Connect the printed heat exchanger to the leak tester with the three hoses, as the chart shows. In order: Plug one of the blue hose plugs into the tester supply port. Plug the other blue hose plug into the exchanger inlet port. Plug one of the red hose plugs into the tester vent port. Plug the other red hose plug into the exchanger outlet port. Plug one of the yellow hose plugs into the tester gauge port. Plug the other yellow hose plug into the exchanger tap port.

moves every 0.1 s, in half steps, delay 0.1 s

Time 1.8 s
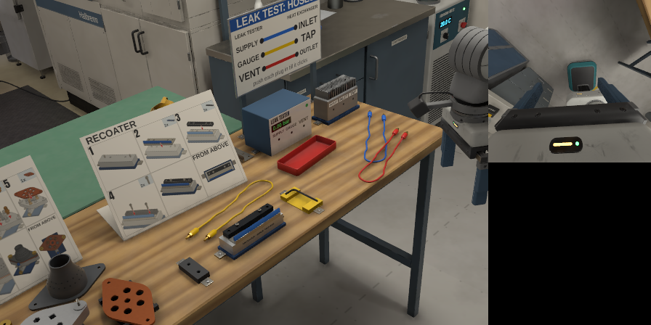C531 R581639444500600500490500600110e663585487

hold
B502500496
B508500487
B516500473
R494502502 B524499455
B532499438
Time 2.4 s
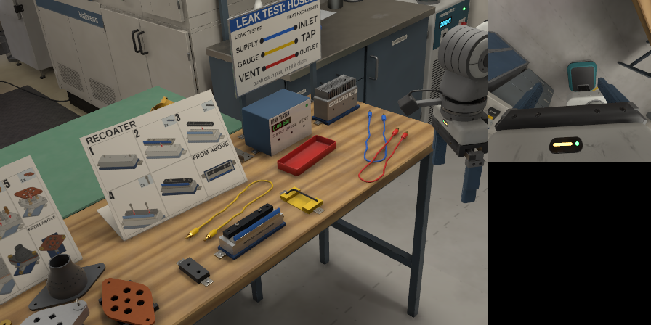C531 R573639448499600500494500600110e656585488

R498500501 B538497422
R497500503 B544496409
B547495398
B550494391
R500500500500502500500 B551492387
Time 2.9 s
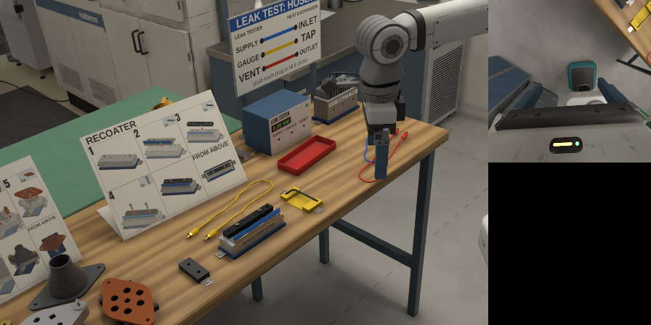C531 R546639472500600500513500599110e638585493

B551491388
R500500504 B548490392
B545488404
B542485423
R499502504 B533485438
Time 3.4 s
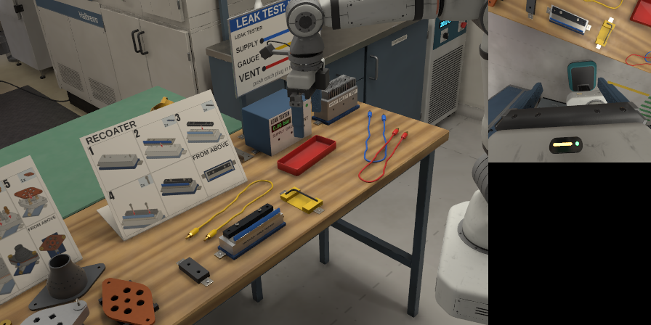C531 R520639515500600500543500590110e614585508

B524484453
B516481478
R502498500500498500500 B506479496
hold
hold
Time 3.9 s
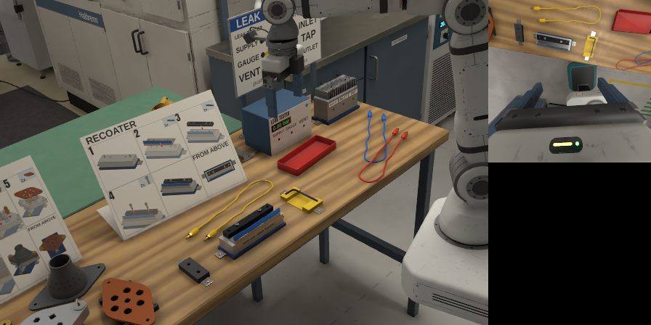C531 R512639534500600500554500584110e603585517

hold
hold
hold
hold
hold
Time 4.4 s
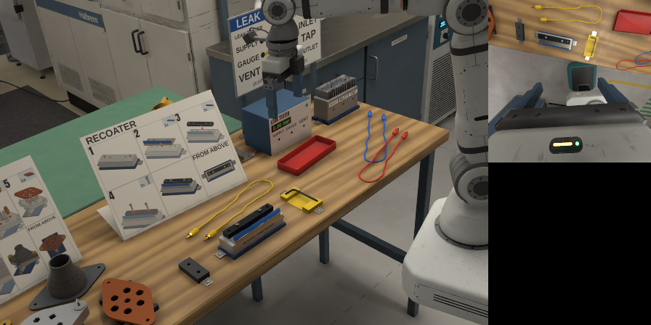C531 R512639534500600500554500584110e602585517

hold
R504506511500502500460 B500500500
R513512523500506500460
R522524548502510502460
R537532566502516502460
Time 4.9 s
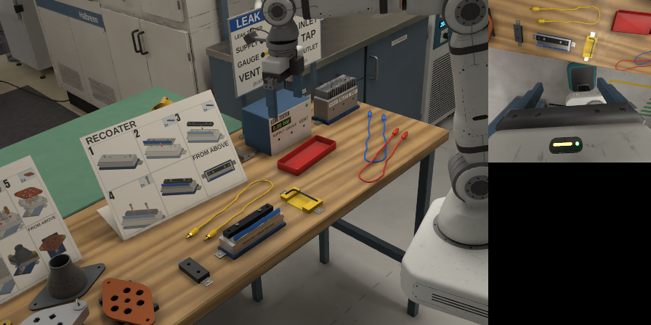C531 R513642539500600500557500582098e604584517

R547536582503520503460
R547544594502520502460
R548548597503520503460
R552546596503522503460
R550546595503522503468
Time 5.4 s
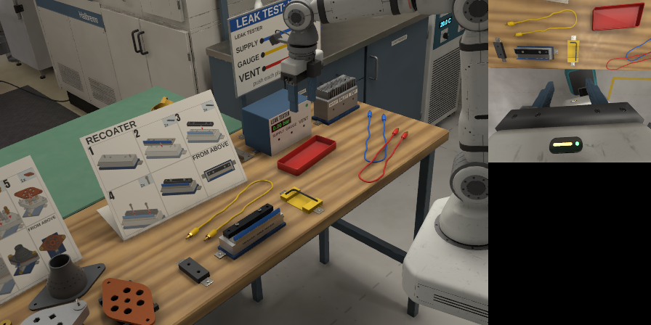C531 R526653561497600502571501571053e610584518

R546548596504522501500
R549548595504522501500
R550548595504522501500
R550548595505522503500
R548548597506522501500
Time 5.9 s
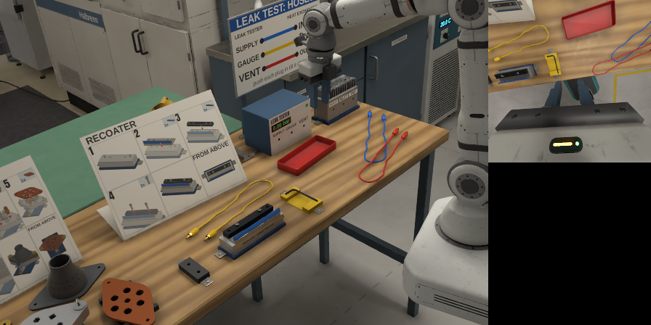C531 R538665585496600505583501556030e608584523

R549546595504520501500
R548546597504520501500
R550548597506522501500
R550548595506522501500
R550548595504522501500
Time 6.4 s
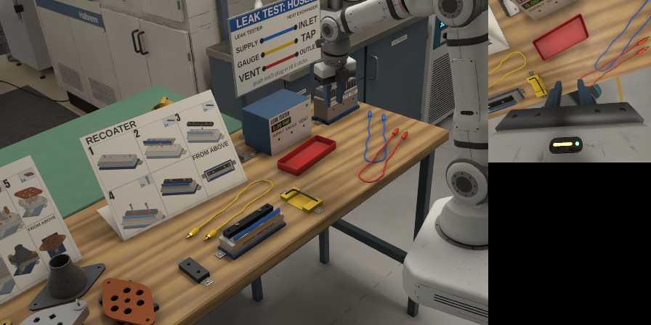C531 R550676606496600509591500541030e605586531

R550548597504522501500
R548548597504522499500
R549548595506520499500
R549548595506520501500
R550548595506522501500
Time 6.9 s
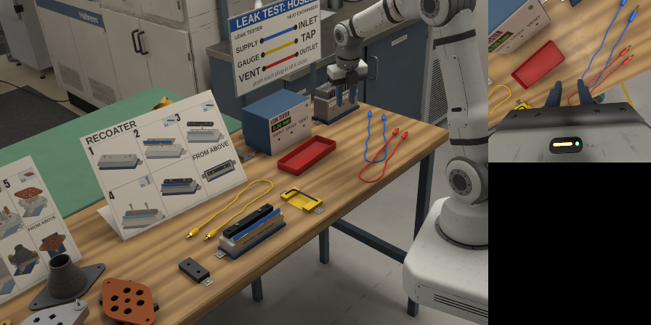C531 R564689632497599513598500522030e602592550

R550548597504522501500
R548548597504522499500
R548548597504522499500
R550548595506522499500
R550548595506522499500
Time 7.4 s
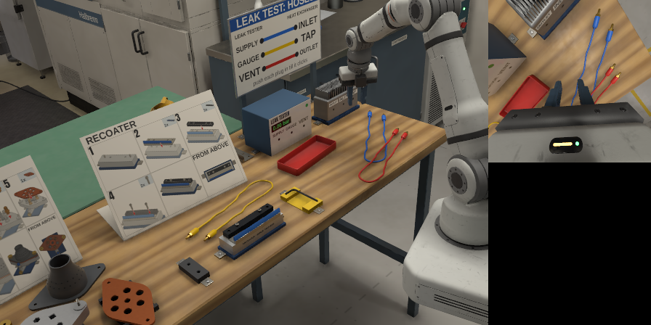C531 R576701656499599516600500503030e602601568

R550548595506522499500
R548548597504522499500
R549546595504520499500
R546544588504520499500
R540540579504518499500
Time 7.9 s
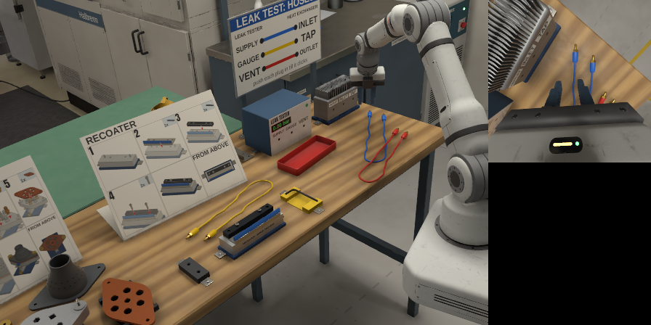C531 R589713680503598519599500484030e604616586

R528528558504512499500
R516518536504508501500
R509506516
hold
hold
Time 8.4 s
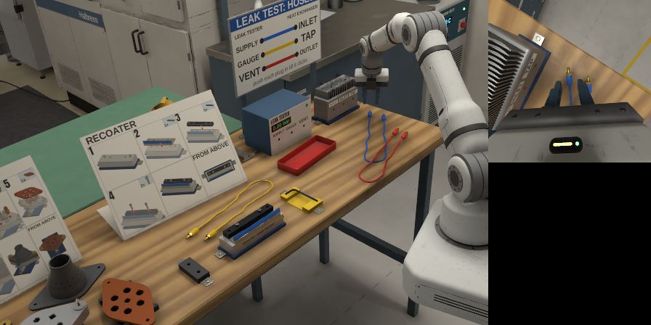C531 R594717688504598520597500478030e605623593

hold
R500500500
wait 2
R500508500
R498520500
R498536502500502498500
R496544501
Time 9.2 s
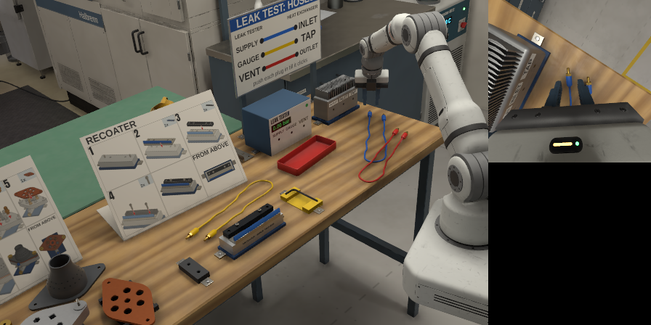C531 R594720688504598520597500478030e605625594

R498544500
R498538500
R500528500
R500520500
R500512500
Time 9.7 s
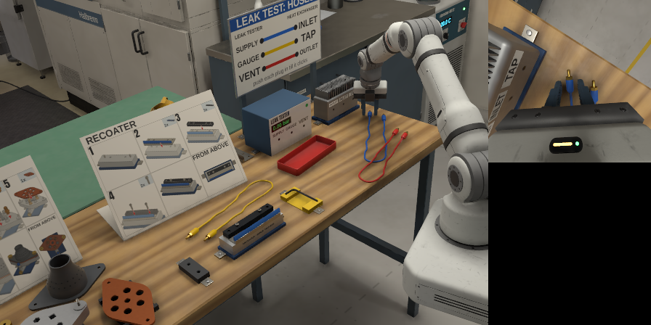C531 R593729689505598521597500477030e604629596

hold
R500502500500500500470
hold
hold
hold
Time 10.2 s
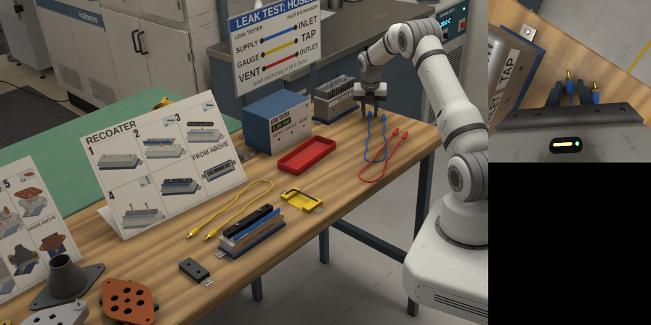C531 R593730689505598521597500477021e604629596

hold
hold
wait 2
R500488500
R498474498500498500500
R493444494500490500500
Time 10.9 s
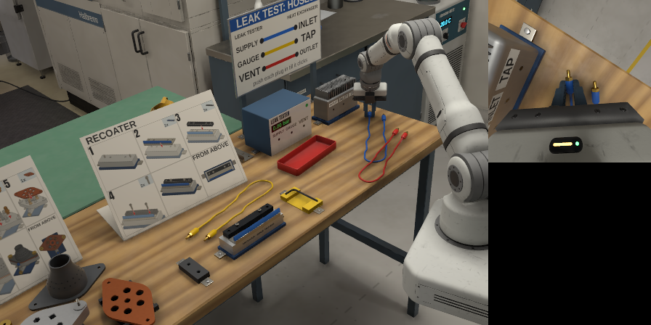C531 R593729689505598521597500477013e604628596

R489424485500482500500
R473412474500476500500
R456418457500474500500
R435434444500474500500
R422452436500474500500
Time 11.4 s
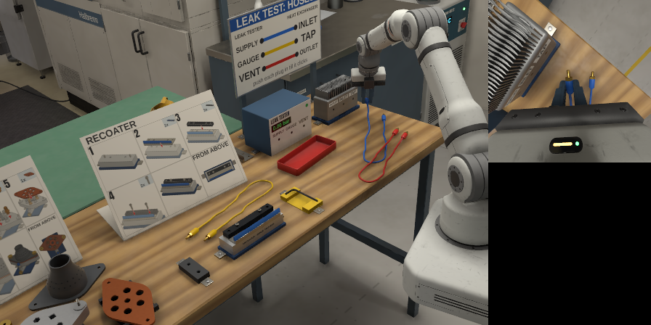C531 R586710682502598522600500494013e602615585

R415466432500474500500
R415470430498474500500
R415476430498474500500
R414482427500474502500
R412490427500474502500
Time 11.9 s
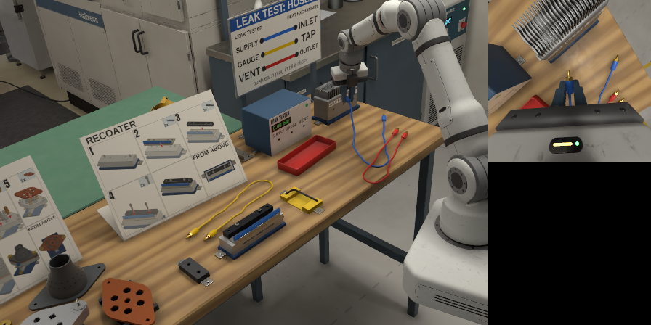C531 R567703666498598522599499515013e597607575

R412494427500474500500
R414502427500476500500
R414510427500476502500
R414516427498474502500
R413520429500474500500
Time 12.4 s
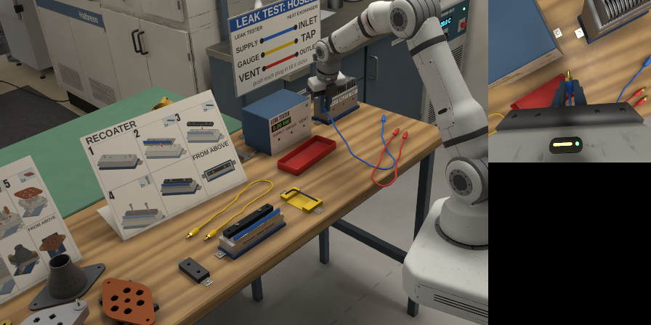C531 R543703646492597521592500538013e588602563

R416524428500474500500
R419526431500476502500
R429530443500478502500
R439536462500480500500
R454544484500482500500
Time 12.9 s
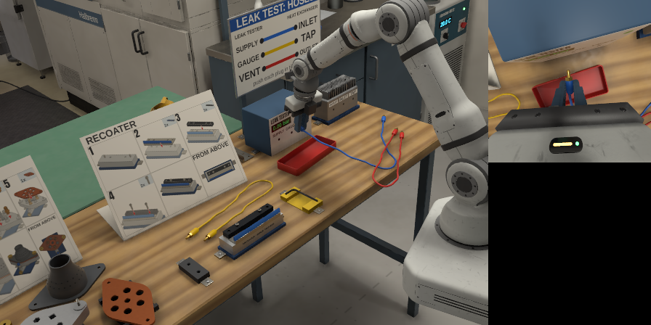C531 R524709631488597519583500555013e581603559

R467548499500484502500
R480540506500488502500
R488528506500492500500
R493516503
hold
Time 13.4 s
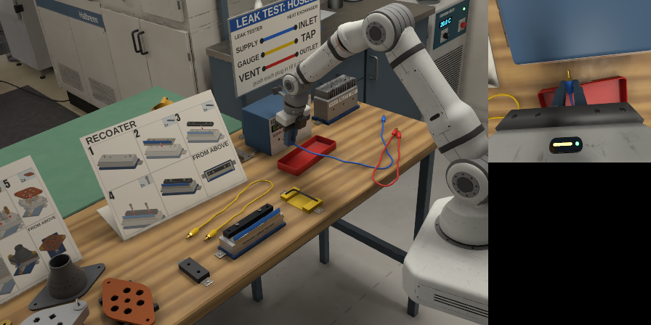C531 R516719630486597517576500565013e575609563

hold
hold
hold
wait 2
R497500503
R494498507
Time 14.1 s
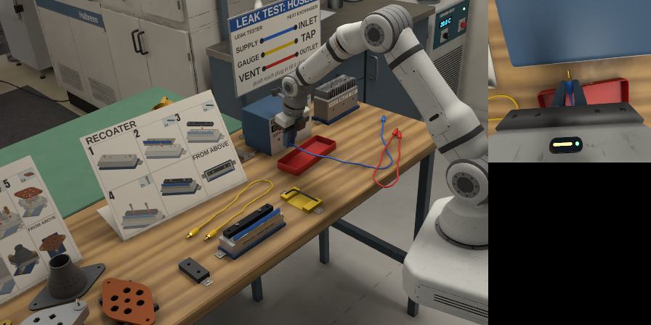C531 R516720630486597517575500566013e574609564

R492498508500500502500
R492498508
R492500508
R492500508
R492500508
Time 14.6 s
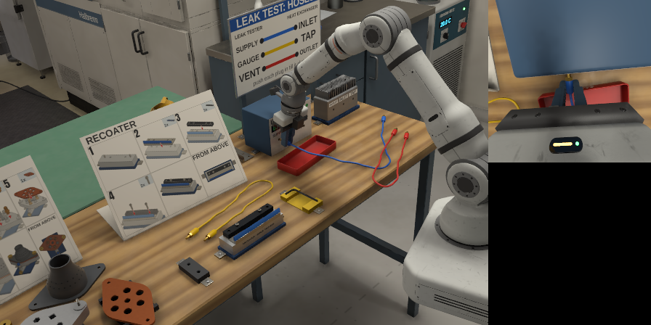C531 R514719632485597517575500566013e573610565

R492498508
R492498510
R491500512
R489500514
R491500512
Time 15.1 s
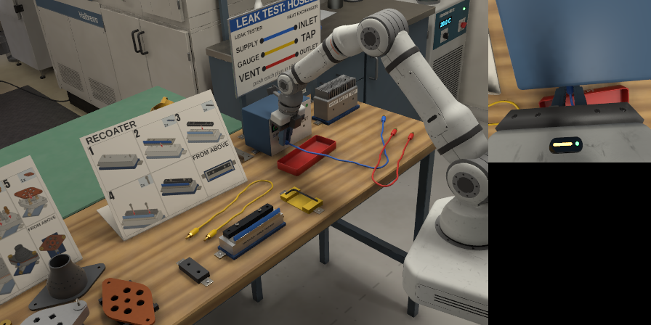C531 R512719634485598516575500566013e572612566

R488500516
R486500517
R485500521
R483500521
hold
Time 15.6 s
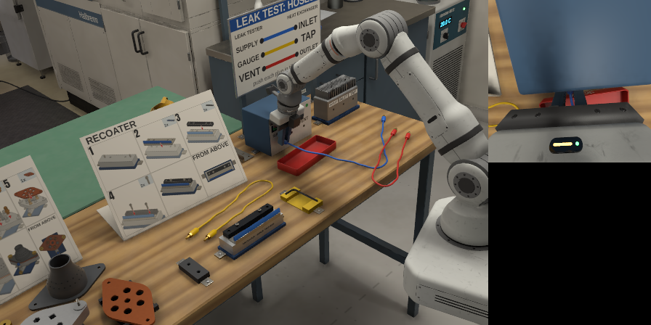C531 R511719635485597517575500566013e571613567

R491500512
R494502509
R497502505
R500502502
R502502498
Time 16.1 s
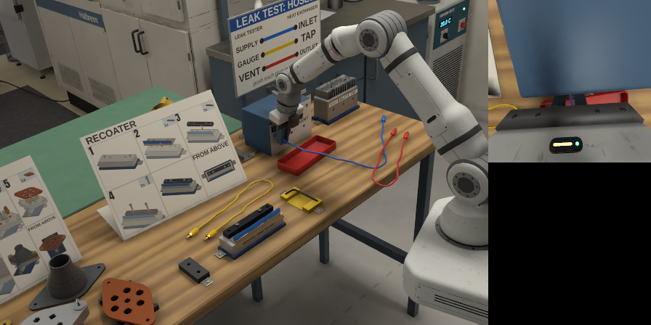C531 R511719635485597517575500566013e572613567

hold
hold
R502500500500500500516
R500500502
hold
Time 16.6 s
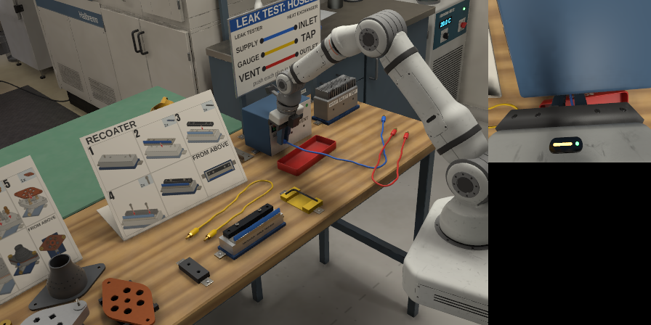C531 R511719635485597517575500566013e572613567

hold
hold
hold
hold
hold
